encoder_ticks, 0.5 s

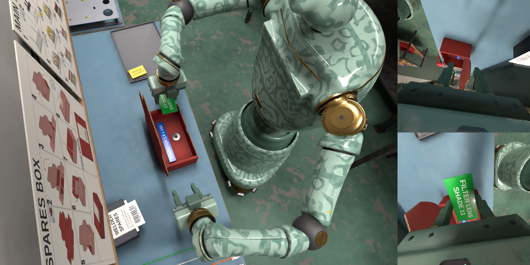R joints 81 18 -64 97 123 -141 33, 507 -62 105, 4 0 -100, -100 -5 -4, 53. L joints 60 52 -33 86 141 -107 -28, 544 267 143, 4 -74 -67, 100 6 -1, 46. Torso joints 243. Base. Camera 649 414 993, -22 -34 -92, -94 31 11
2970,2251,1315,3154,3452,447,2419,53,2735,2641,1678,3031,3657,825,1733,46,243,0,0,2048

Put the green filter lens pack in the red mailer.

2948,2033,1309,2956,3309,480,2389,51,2736,2640,1678,3031,3657,825,1734,46,243,0,0,2048
